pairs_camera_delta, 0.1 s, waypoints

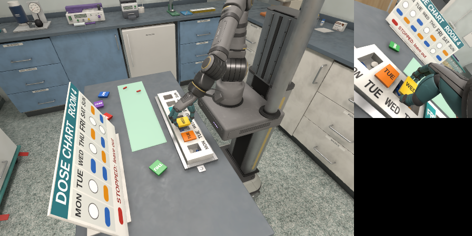R 21 12 692, 1 75 66, -95 21 -23, 41, tips 14 11 105, 18 64 105, 4 65 105. Base. Camera 536, -2 -74 -67

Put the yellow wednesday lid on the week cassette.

position x=+0 y=+1 z=+1 rotation rx=+0.1 ry=+0.0 rz=+0.0 grip=-14 thumb thumb_x=+2 thumb_y=+21 thumb_z=-4 index index_x=-1 index_y=-14 index_z=-3 middle middle_x=+0 middle_y=-8 middle_z=-2 | base forward=-1 left=+0 turn_left=+0.0
